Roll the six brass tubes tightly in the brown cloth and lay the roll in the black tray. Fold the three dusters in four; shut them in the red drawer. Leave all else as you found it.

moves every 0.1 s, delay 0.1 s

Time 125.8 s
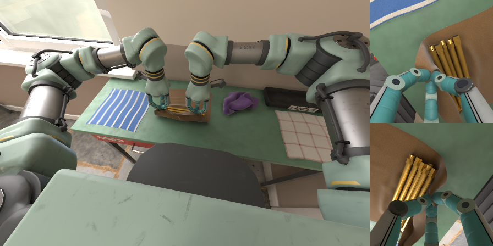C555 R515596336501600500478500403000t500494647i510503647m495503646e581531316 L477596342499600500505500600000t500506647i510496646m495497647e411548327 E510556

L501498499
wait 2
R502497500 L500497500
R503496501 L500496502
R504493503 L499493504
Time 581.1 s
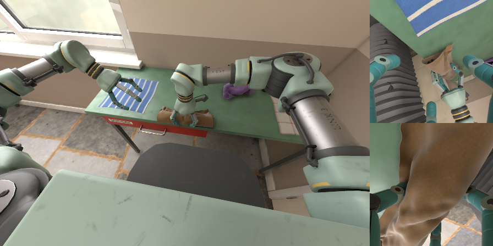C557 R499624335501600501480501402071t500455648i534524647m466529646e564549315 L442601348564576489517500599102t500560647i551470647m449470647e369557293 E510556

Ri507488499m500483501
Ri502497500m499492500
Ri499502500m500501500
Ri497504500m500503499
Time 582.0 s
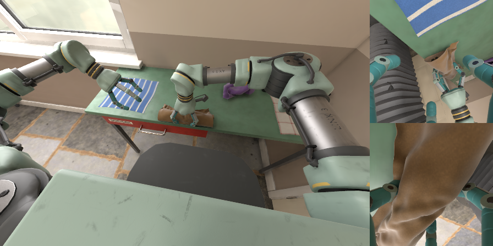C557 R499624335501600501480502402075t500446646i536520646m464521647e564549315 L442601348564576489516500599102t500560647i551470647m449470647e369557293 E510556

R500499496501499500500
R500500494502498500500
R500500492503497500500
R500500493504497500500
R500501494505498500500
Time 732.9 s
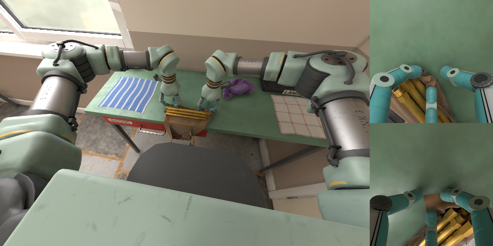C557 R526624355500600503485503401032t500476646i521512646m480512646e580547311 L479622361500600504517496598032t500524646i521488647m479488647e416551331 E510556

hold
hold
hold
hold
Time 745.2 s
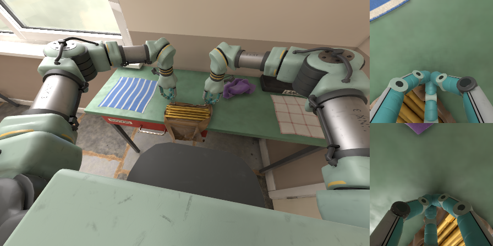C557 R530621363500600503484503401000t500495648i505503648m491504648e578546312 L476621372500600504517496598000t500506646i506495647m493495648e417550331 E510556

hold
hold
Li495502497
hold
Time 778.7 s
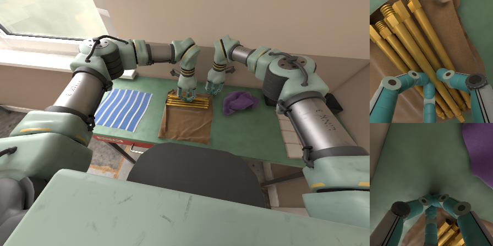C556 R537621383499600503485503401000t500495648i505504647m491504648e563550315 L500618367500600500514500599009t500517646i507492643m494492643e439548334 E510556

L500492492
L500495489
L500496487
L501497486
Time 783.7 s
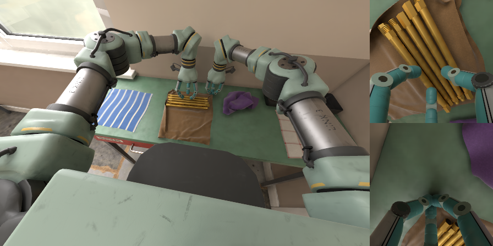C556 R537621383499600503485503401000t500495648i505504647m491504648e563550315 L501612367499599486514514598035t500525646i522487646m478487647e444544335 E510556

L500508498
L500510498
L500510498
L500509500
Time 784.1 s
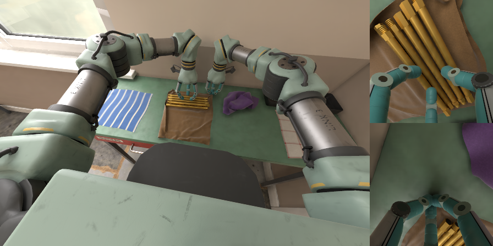C556 R537621383499600503485503401000t500495648i505504647m491504648e563550315 L501615367499599486514514598035t500525646i522487646m478487647e444546335 E510556

L500508502
L501505505
L501502508
L502500509t500501500
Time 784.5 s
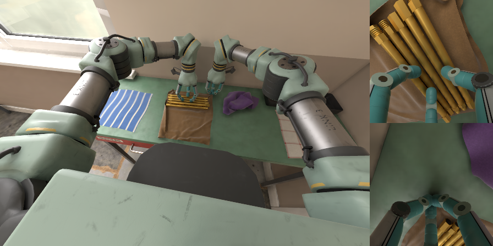C556 R537621383499600503485503401000t500495648i505504647m491504648e563550315 L501618368498599486514514598035t500525646i522487646m478487647e445548335 E510556

L502499510
L502499510
L502499510t500502501
L501499510
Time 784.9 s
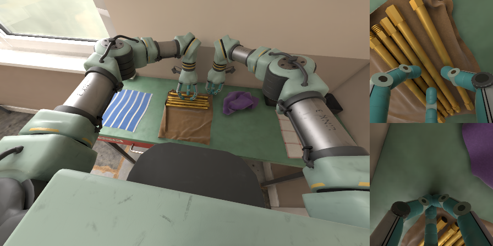C557 R537622385499600503485503401000t500495648i505504647m491504648e563551318 L501619373499599486513514598035t500525646i522487646m478487647e449549336 E510556

L501499510
L501499508
L501499506
Lt500502501
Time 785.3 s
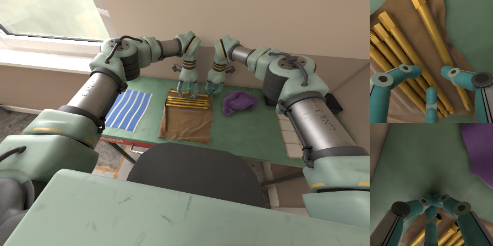C557 R537622385499600503485503401000t500495648i505504647m491504648e563551318 L502619377499599486513514598035t500525646i522487646m478487647e452549336 E510556

L500499501
hold
Lt500503501
Lt500503501
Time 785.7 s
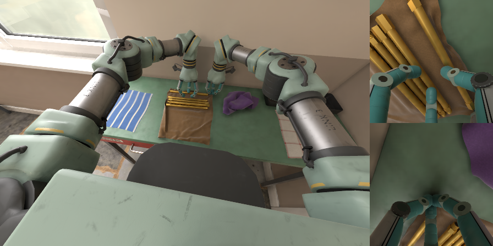C557 R537622385499600503485503401000t500495648i505504647m491504648e563551318 L502619378499599486513514598035t500525647i522487646m478487647e454549336 E510556

hold
hold
hold
L500497498
L500495499t500502500
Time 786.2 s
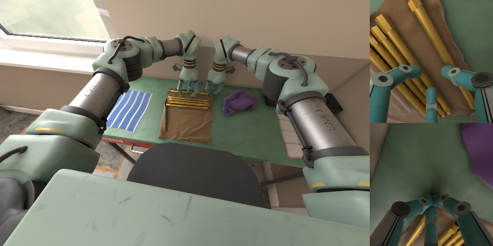C557 R537622385499600503485503401000t500495648i505504647m491504648e563551318 L502619378499599486513514598035t500526647i522487646m478487647e454549336 E510556

L500493501502500500500
L500492503504500500500t500500499
L501494506506500500500t500498500
L501496509508500499500t500498500
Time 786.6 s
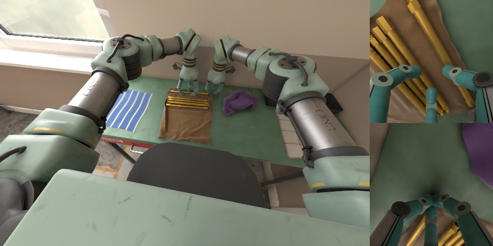C556 R537621383499600503485503401000t500495648i505504647m491504648e562550315 L502616377499599488514512598036t500527647i522487646m478487647e453548334 E510556

L501499511509500499500
L501500511509500499500
L501503509507500499500
L501506506
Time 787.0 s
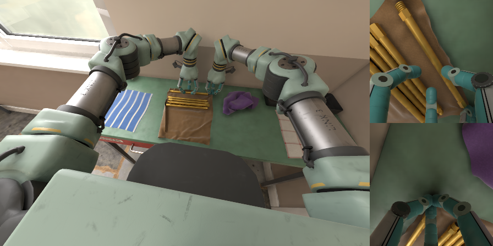C556 R537621383499600503485503401000t500495648i505504647m491504648e563550315 L503616381499600497514503599035t500526647i522487646m478487647e452547334 E510556

L501510503
L500512501
L500511499
L500508499
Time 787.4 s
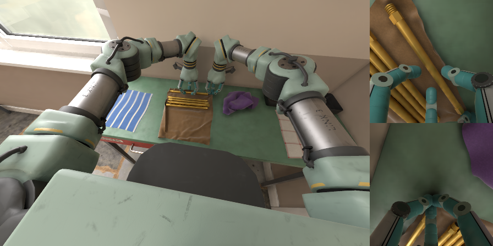C556 R537621383499600503485503401000t500495648i505504647m491504648e563550315 L503620383500600500514500599035t500526647i522487646m478487647e452549334 E510556

hold
hold
L500500498
hold
hold
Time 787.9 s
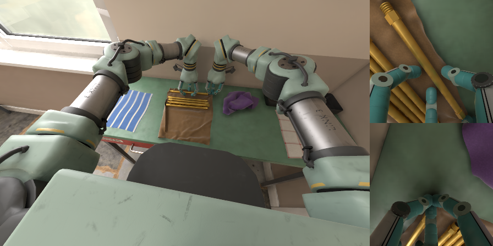C556 R537621383499600503485503401000t500495648i505504647m491504648e563550315 L503622383500600500514500599035t500526647i522487646m478487647e452551334 E510556

hold
Lt500491500i493504500m508504500
Lt500487500i490506500m511506500
Lt500487500i490506500m511506500
Lt500496498i496502498m504503498
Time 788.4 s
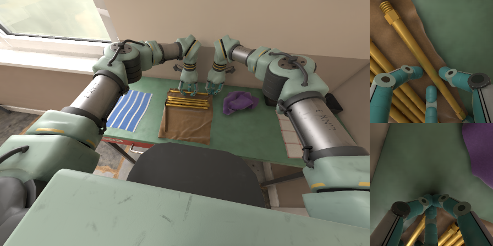C556 R537621383499600503485503401000t500495648i505504647m491504648e563550315 L503622383500600500514500599024t500519647i518489647m483490647e452551334 E510556

Lt500489495i489507495m511508494
Lt500486494i487509493m513510492
Lt500490497i493506497m508506497
Lm504505498
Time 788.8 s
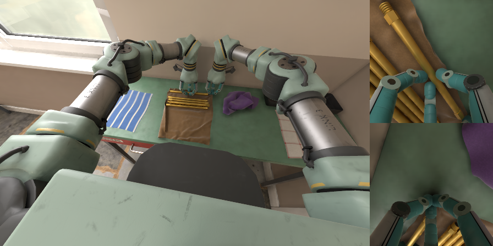C557 R537622385499600503485503401000t500495648i505504647m491504648e563551318 L503622385500600500514500599010t500516647i509492645m491492645e453551336 E510556

hold
hold
hold
L499498497
L498496496
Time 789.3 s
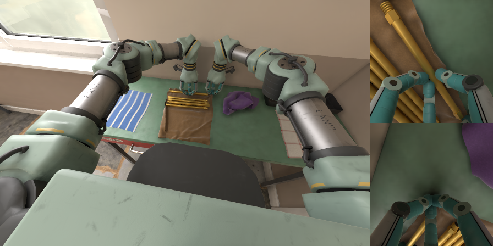C557 R537622385499600503485503401000t500495648i505504647m491504648e563551318 L503622385500600500514500599009t500516648i508492645m493492645e453551336 E510556

L497494492
L497493488
L497492484
L498492483
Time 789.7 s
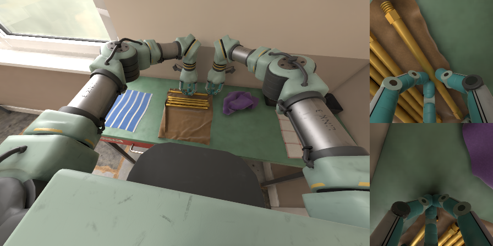C556 R536621383499600503485503401000t500495648i505504647m491504648e562550315 L502621381500600500514500599009t500516648i508492645m493492645e450550334 E510556

L499491484
L500489485
L500489485
L500489484
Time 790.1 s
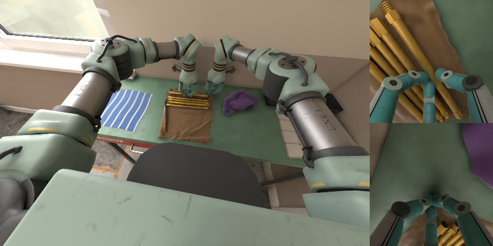C556 R537621383499600503485503401000t500495648i505504647m491504648e563550315 L502618376500600500514500599009t500516648i508492645m493492645e446548335 E510556

L500492483
L500493482
L500495482
L500496482
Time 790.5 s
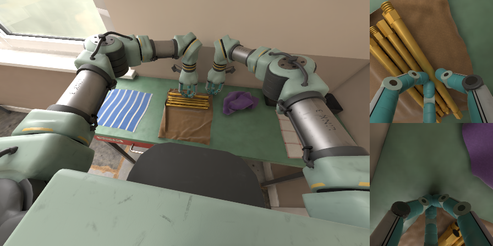C556 R537621383499600503485503401000t500495648i505504647m491504648e563550315 L502616372500600500514500599009t500516648i508492645m493492645e443546335 E510556

L500497481
L500498482
L500498484
L500499487
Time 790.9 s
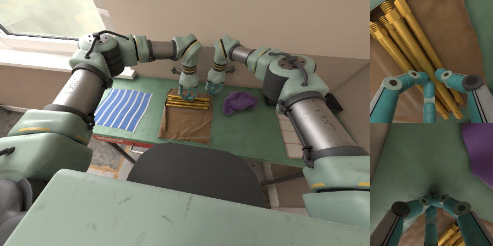C556 R537621383499600503485503401000t500495648i505504647m491504648e563550315 L502615366500600500514500599009t500516648i508492645m493492645e440545334 E510556

L500499491
hold
hold
hold
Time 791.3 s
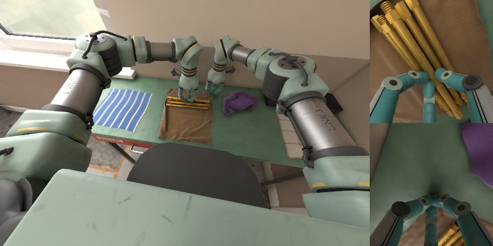C556 R537621383499600503485503401000t500495648i505504647m491504648e563550315 L502615363500600500514500599009t500516648i508492645m493492645e438545334 E510556

L500499499498500500500
L501500500497500500500
L501501501494500501500
L501502502492500501500
L501503503491500502500
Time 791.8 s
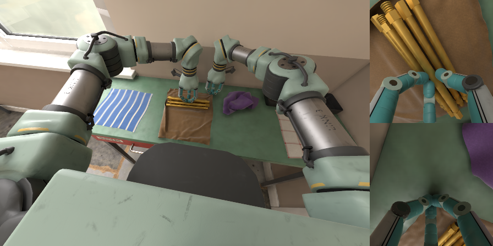C557 R537622385499600503485503401000t500495648i505504647m491504648e563551318 L502616365500600497513503599009t500516648i508492645m493492645e440546336 E510556

L500503503490500502500
L501502502492500501500
L500501501493500501500
L501500500
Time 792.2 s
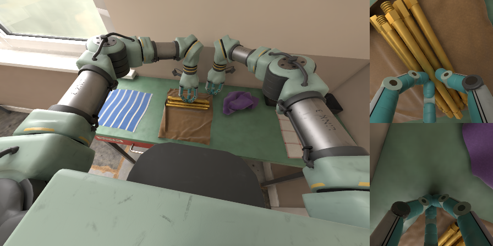C556 R537621383500600503485503401000t500495648i505504647m491504648e563550315 L502617364498599486514514598009t500516648i508492645m493492645e445547335 E510556

hold
hold
hold
hold
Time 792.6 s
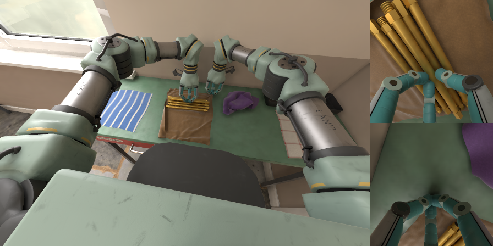C556 R537621383499600503485503401000t500495648i505504647m491504648e563550315 L502618365497598483514517598009t500516648i508492645m493492645e447547335 E510556

Lt500493497i499504499m502505499
Lt500497498i503502500m497502500
Lt500502499i508499501m492499501
Lt500504499i509499501m490498501
Lt500504499i509499501m490498501
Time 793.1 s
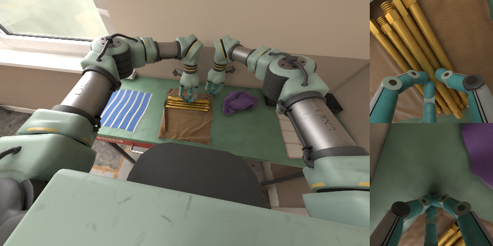C556 R537621383499600503485503401000t500495648i505504647m491504648e563550315 L502618365497599483514517598012t500516647i510491645m491491645e447547335 E510556

Li505499501m493499501
Lt500501500i502499501m498500501
hold
Lm501500500
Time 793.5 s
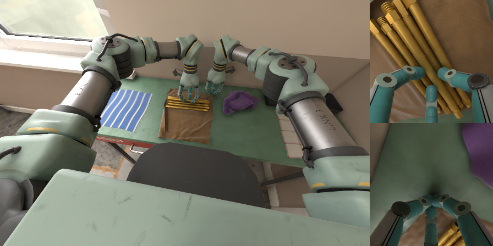C556 R537621383499600503485503401000t500495648i505504647m491504648e563550315 L502617365497599483514517598025t500520646i518490647m482490647e447547335 E510556

L500498499i499500500
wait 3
L500497499
L500495500
L500492501
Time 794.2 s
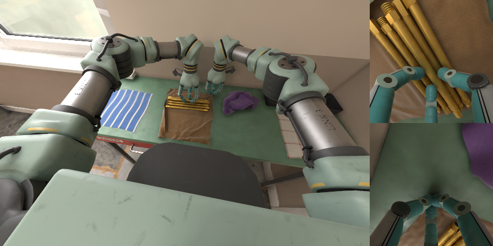C556 R537621383499600503485503401000t500495648i505504647m491504648e563550315 L502617365497599483514517598024t500520647i517490647m483490647e447547335 E510556

L499491501501500500500
L499492501
hold
L500497499
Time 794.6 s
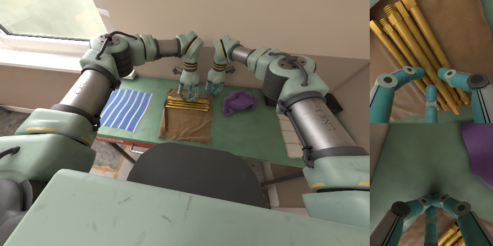C556 R537621383499600503485503401000t500495648i505504647m491504648e563550315 L502615365497599484514517598024t500520647i517490647m483490647e447546335 E510556

hold
hold
L500498502502500499500t500506500i505497500m495497500
L500498505504500499500
L499498509506500499500
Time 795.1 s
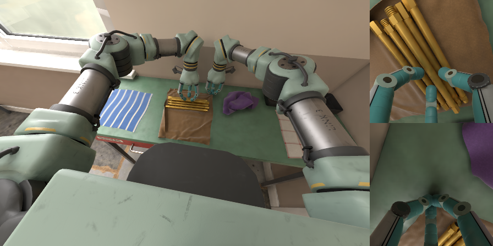C556 R537621383499600503485503401000t500495648i505504647m491504648e563550315 L502615366498599485514516598028t500523647i519489647m481489647e447546335 E510556

L499498510507500499500m498499500
L499498510507500499500i501500500
L499499510506500499500
L500501509505500499500
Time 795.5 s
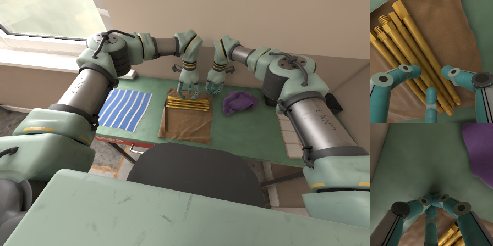C556 R537621383499600503485503401000t500495648i505504647m491504648e563550315 L502615370499600491514509599035t500526647i522487647m478487647e445545335 E510556

L500504508
L501505506
L501505504
L501504502
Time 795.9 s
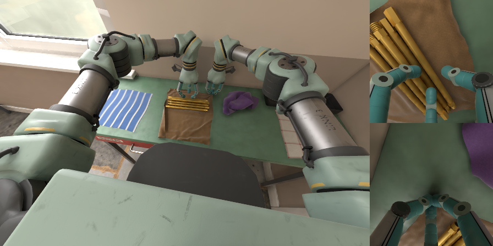C556 R537621383499600503485503401000t500495648i505504647m491504648e563550315 L502616373500600495514505599035t500526647i522487647m478487647e445546335 E510556

L500503500
L500504499
L500505499
L500505500
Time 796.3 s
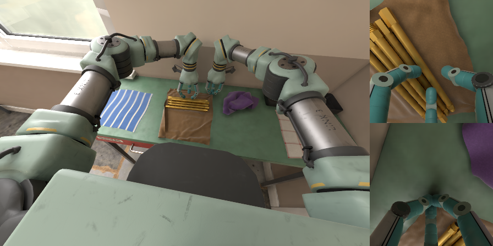C556 R537621383499600503485503401000t500495648i505504647m491504648e563550315 L502618373500600495514505599035t500526647i522487647m478487647e446547335 E510556

L500504502
L500502504
L501503505
L501504506
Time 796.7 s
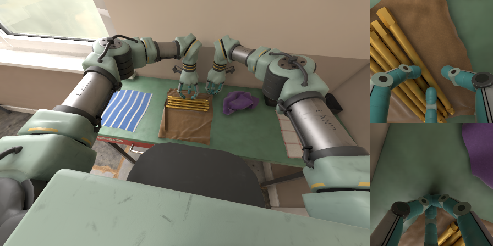C557 R537622385499600503485503401000t500495648i505504647m491504648e563551318 L503619376500600495513505599035t500526647i522487646m478487647e447549337 E510556

L501505506
L501506505501500500500
L500507504503500500500i502499501
L501506502504500500500
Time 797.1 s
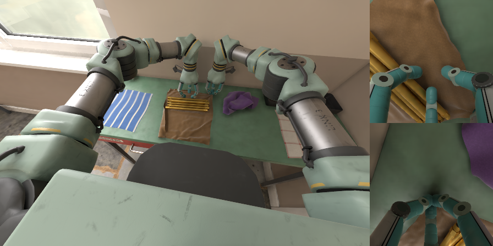C556 R537622385499600503485503401000t500495648i505504647m491504648e563551318 L503621379499600495513505599034t500526647i522488646m479488646e450549337 E510556

L500502502505500499500
hold
hold
L500499499501500500500
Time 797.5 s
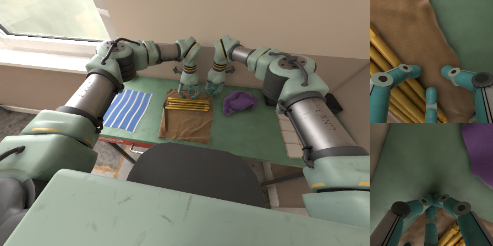C556 R537621383499600503485503401000t500495648i505504647m491504648e563550315 L503622377500600499514501599035t500526647i522487647m478487646e448550335 E510556

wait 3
L500497499
L500495500
L500491500
L500489499500499500500
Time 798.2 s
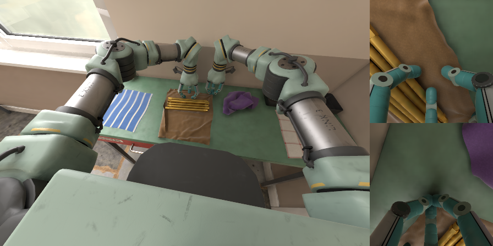C556 R537621383499600503485503401000t500495648i505504647m491504648e563550315 L503621378500600500514500599035t500526647i522487647m478487646e448550335 E510556

L499488496500498500500
L499488493500497500500
L498491490
L498494488500498500500
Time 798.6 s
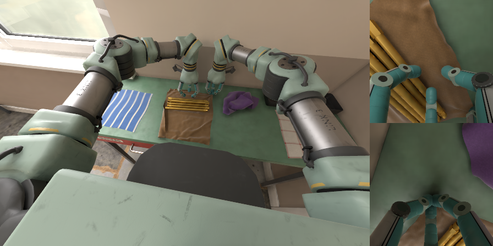C556 R537621383499600503485503401000t500495648i505504647m491504648e563550315 L503618377500600500512500599035t500526647i522487647m478487646e447548335 E510556

L497496487
L497497486
L498498488
L499498490
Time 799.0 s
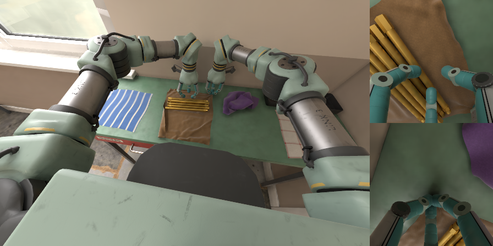C556 R537621383499600503485503401000t500495648i505504647m491504648e563550315 L502617374500600500511500599035t500526647i522487647m478487646e444547335 E510556

hold
L500498496
hold
hold
